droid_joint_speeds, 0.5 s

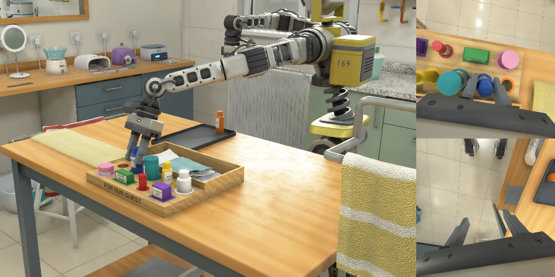R joints 100 10 -92 86 -80 90 -121, 429 25 183, 0 1 -100, -31 95 1, 75. L joints 84 93 -102 53 86 -57 -138, 264 804 74, 8 39 -92, 98 -21 0, 33. Torso joints 433. Base. Camera -644 1752 553, 54 -78 -31, -82 -57 1

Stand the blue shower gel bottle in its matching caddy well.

[0.00, 0.00, 0.00, 0.00, 0.00, 0.00, 0.00, 0.32, -0.05, -0.03, -0.06, -0.03, 0.07, 0.08, 0.00, 0.73, 0.000, 0.000, 0.000, 0.000]
